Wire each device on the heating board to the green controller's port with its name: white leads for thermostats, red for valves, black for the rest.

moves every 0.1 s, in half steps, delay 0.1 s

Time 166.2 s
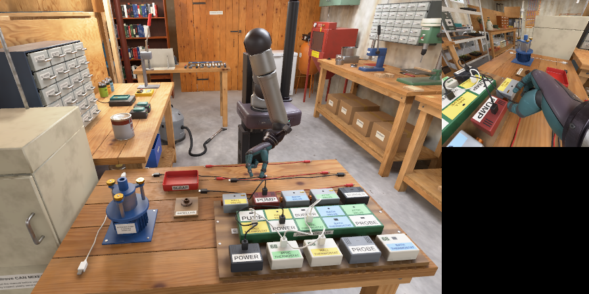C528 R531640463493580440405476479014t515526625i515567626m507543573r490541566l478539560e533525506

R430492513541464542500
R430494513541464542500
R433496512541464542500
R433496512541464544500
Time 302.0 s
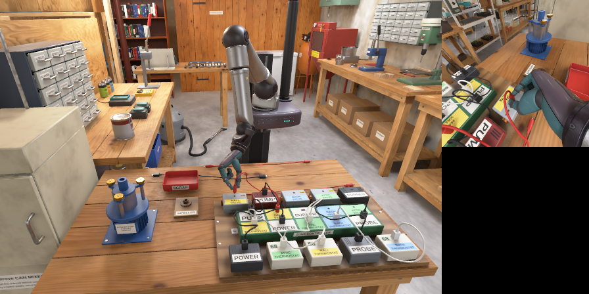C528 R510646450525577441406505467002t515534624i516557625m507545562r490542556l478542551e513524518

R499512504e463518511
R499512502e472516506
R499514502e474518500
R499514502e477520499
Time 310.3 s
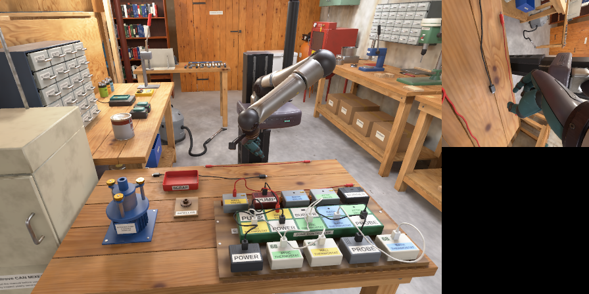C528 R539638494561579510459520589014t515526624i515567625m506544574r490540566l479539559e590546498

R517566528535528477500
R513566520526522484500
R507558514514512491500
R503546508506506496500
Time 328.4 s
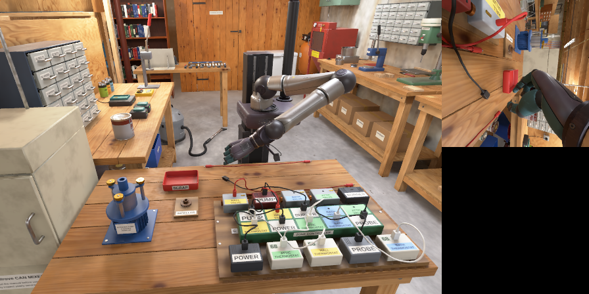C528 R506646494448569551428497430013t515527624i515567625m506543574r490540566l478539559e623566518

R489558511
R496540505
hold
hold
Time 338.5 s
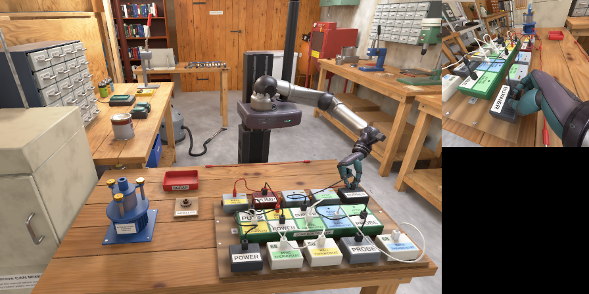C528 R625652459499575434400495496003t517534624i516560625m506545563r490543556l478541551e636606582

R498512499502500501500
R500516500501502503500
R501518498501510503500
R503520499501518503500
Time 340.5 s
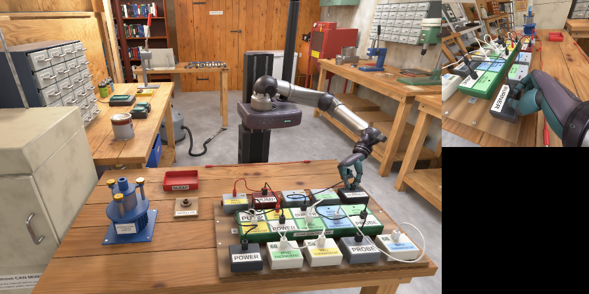C528 R626653459498575434400493496003t517535623i515561625m506545563r490543556l478541551e636607582

hold
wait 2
Rt505534483i507465482
hold
hold
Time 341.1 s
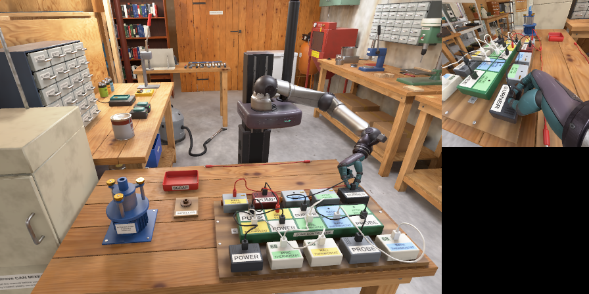C528 R626653459498576435400493496003t517535623i515561625m506545563r490543556l478541551e636607582

Rt503525490i505474489
R497496501t501507498i501492498
R497494501t500499500i500501500
Rt500497500i500503500
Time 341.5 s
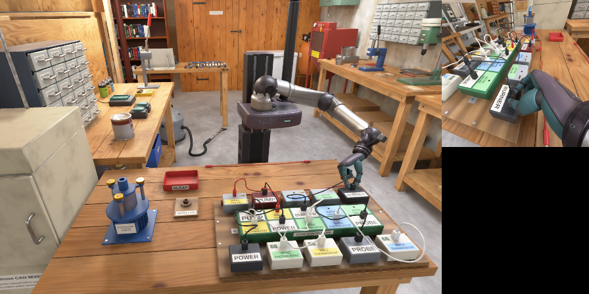C528 R625653459498576435400493496004t518534624i515561626m506545563r490543556l478541551e636607582

Rt500497499i500503499
R497498501
R497498501t500499500i500501500
Rt499498501m500499504r500498503l500500502
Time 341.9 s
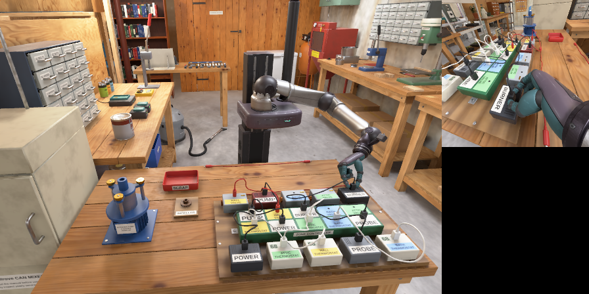C528 R625652459498576434400493496009t517531623i515565625m506545563r490543556l478541551e636606582

R499494504r500499503l500499503
R499482514t498499501m500499508r500498507l501498506
R498462527501502496500
R496438543507508492500r500500504l500500503
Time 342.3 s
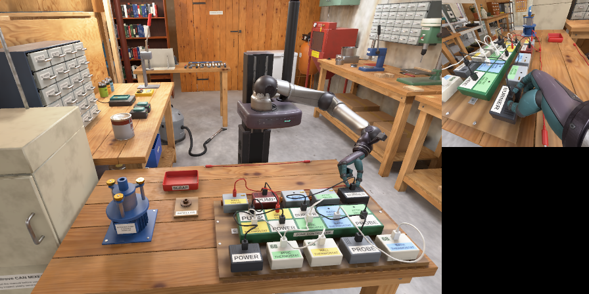C528 R626651460498576435400493496010t516529624i515566626m507543569r490541561l479540556e636606582

R491420555517516485500t499500500m500501503r500500502l500500502
R484410561530524478500m500500502r500500502l500500502
R479406563540532469500m500500502
R474410565546536465500m500500502
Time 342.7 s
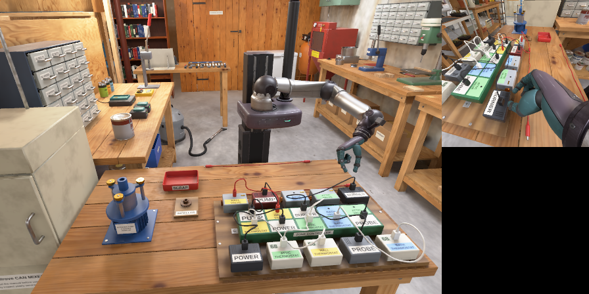C528 R624638469499583443400503505010t515529624i515565626m507543573r490541565l479539559e638593587

R469418572547538463500r500499501
R464432580547540463500
R460448590547540463500e482388475
R458466595549540464500e478402478
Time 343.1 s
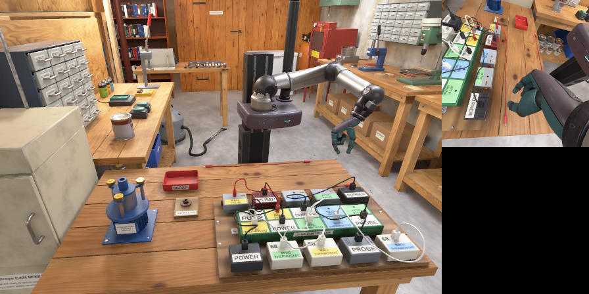C528 R620625483509594467407520530010t515529624i515565625m507544574r490540566l479539559e638568582

R457482601549538464500e476412480
R457496603550538462500e475418477
R455508603550538462500e475428471
R455522601549540464500e477440461
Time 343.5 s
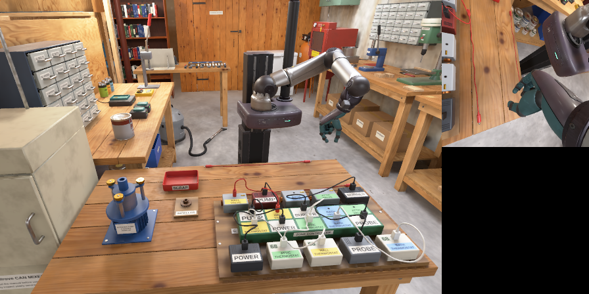C528 R613622501525596490422527557010t515529624i515565625m507544574r490540566l479539559e634552579

R457538597549540464500e472434441
R460554590547538463500e472442418
R464570580547538463500
R465582572547538463500
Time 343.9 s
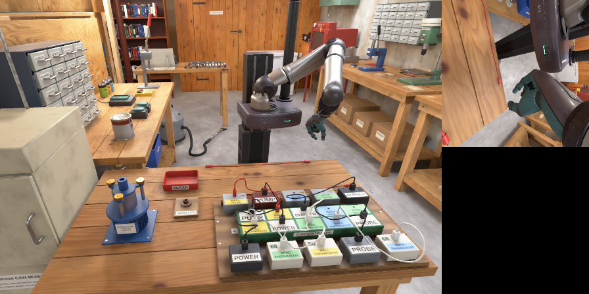C528 R608629517546588508444522579010t515529624i515565625m507544574r490540566l479539559e629541570

R470590565546538465500e486520341
R473586556544536466500e482538334
R477580547538530470500e472546338
R481574536529524477500e471554363
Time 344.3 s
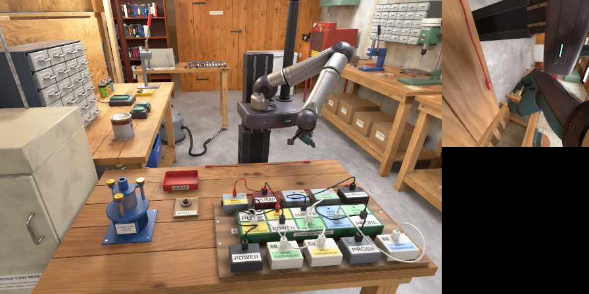C528 R604643529566573517466508594010t515529624i515565625m507544574r490540566l479539559e627542546

R488568525519516484500e476556398
R492556514
R495540507
R497522503
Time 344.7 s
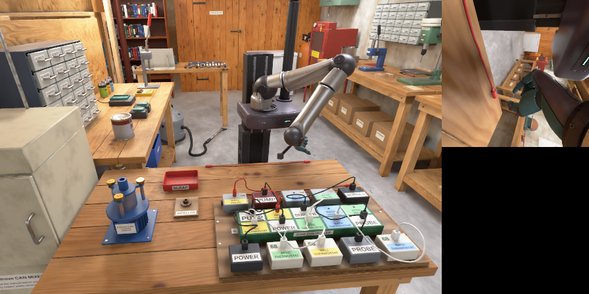C528 R602654532574564519475500597010t515529624i515565625m507544574r490540566l479539559e623552526

hold
R497502501
hold
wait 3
R499518502
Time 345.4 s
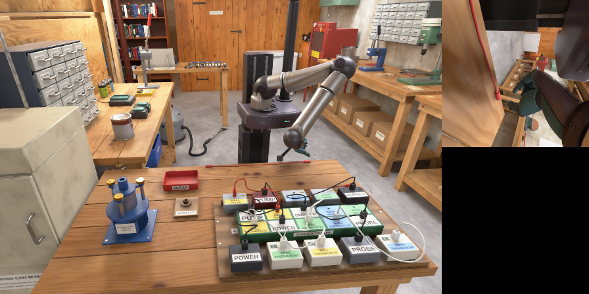C528 R602656533574564519475500597010t515529624i515565625m507544574r490540566l479539559e623554524

R499538502500498500500
R499552502
R497550501
R497538501
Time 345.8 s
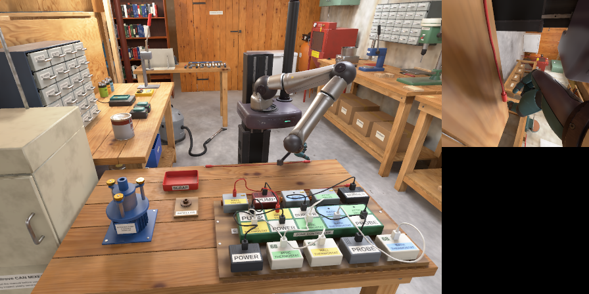C528 R602663533574564519474500597010t515529624i515565625m507544574r490540566l479539559e623558522

R497526501
R497514501
hold
hold
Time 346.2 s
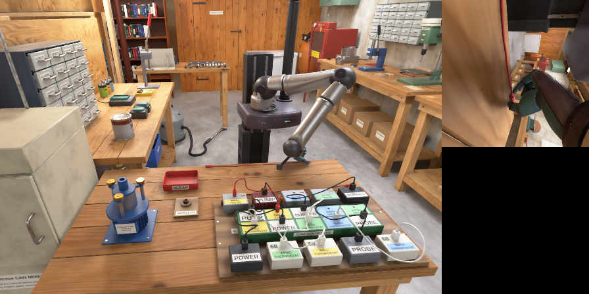C528 R602667533574564519475500597010t515529624i515565625m507544574r490540566l479539559e623563520

hold
Rt500505500i500495500
hold
Rt500505500i500494500
Rt500505500i501494500
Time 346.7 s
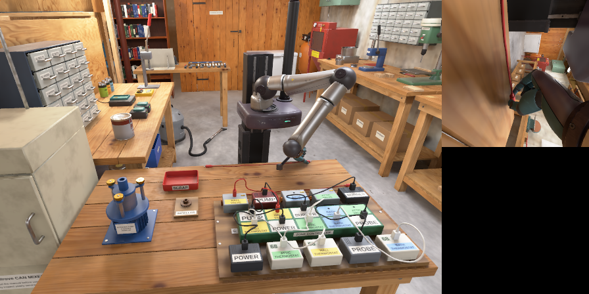C528 R602667533574565519475500597004t515533624i515561626m507544574r490540566l479539559e623563520

Rt500500499i500496500
Rt501505498i501494498m500500499r500500499
Rt501510497i501490496m500500497r500500497l500500498
Rt502516495i503487494l501500497
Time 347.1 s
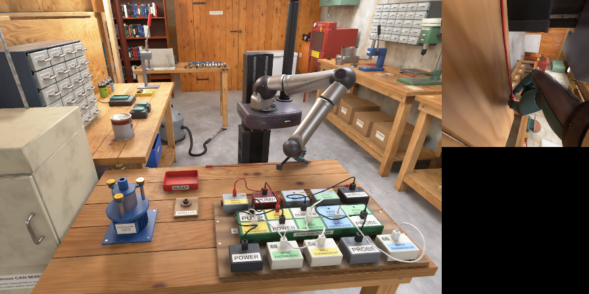C528 R602667533574564519475500597003t515533624i516558626m507544574r490540566l479539559e623563520

Ri502488495m500500497r500500497
Rm500500497r500500497l501501498
Rm500500497r500500497l501500498
R499496502m500500497r500500497l500500498
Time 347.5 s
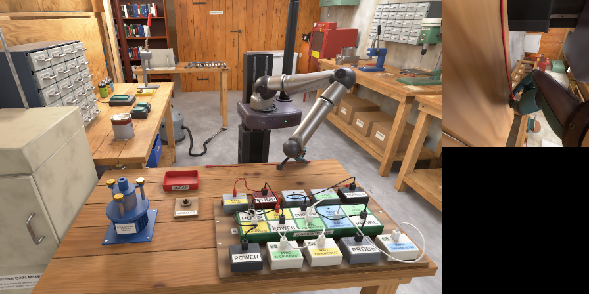C528 R602667533574564519475500597001t515534624i516558625m507544570r490540562l479540556e623563520

R499492502e502498505
R498476499m500500497r500500497l500500498e504484512
R498458495499498504500e504464523
R496430477490492513500m500500497r500501498l500501498e508428555
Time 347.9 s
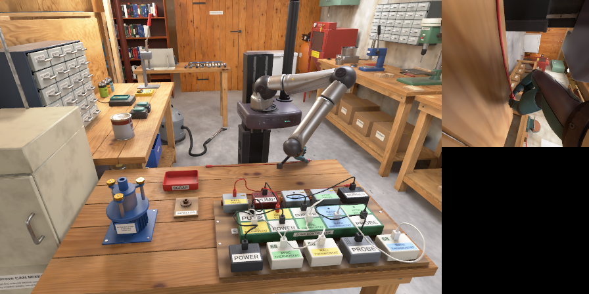C528 R602665532574565519475500597001t515534624i516558625m507544567r491540559l479540554e624563521

R497404458484486524500e509400585
R497384438476478533500m500501497l500501499e508388615
R496374423471474540500r499501499l500501499e502394626
R495370414470472544500e496412623
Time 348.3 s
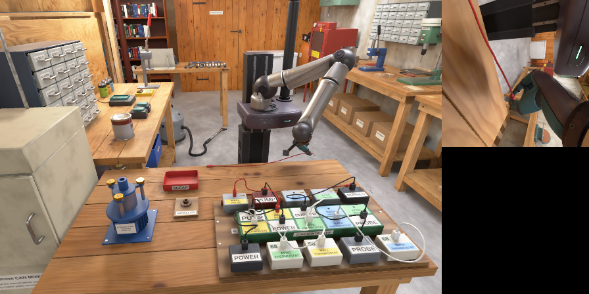C528 R601650525562576519465505594002t515535624i516558625m507545564r491541557l479541552e625548533

R496370408469474546500e494436607
R496382397466474547500r500502499e500466582
R492398385466474547500e509494549
R492428370466472547500e521526513
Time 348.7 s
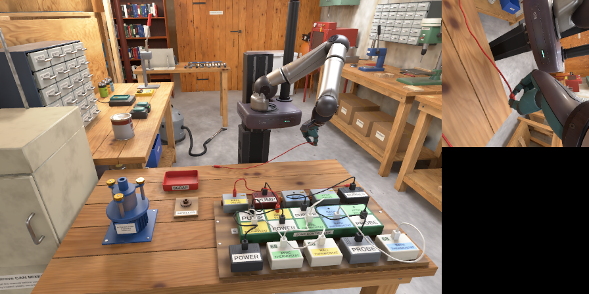C528 R600629508537592511449510585002t515535624i516558625m507545563r490542556l478542551e624536551

R490454358468472548500e528552483
R491478350468472548500e533570466
R489492349467472545500e531582454
R489498349467472545500
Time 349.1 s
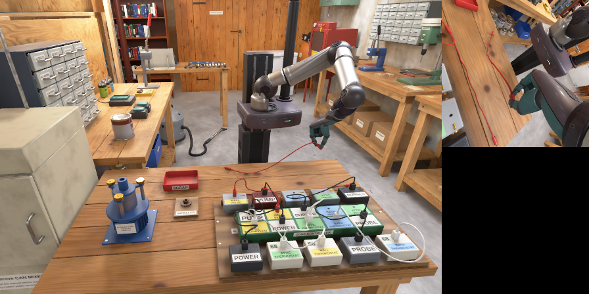C528 R597621484509600497433509574002t515535624i516558625m507545563r490543556l478542551e628542551

R487502348467472545500
R487504348466472547500
R487510350466472547500e516616444
R487528355466470547500e513642445
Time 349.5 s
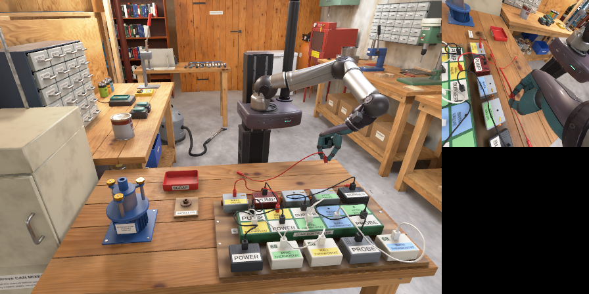C528 R595621457484596478421501561002t515535624i516558625m507545563r490543556l478542551e632556542

R487548366467470545500
R489576392470472542500
R492594423473476536500e496652490
R494598457480482529500
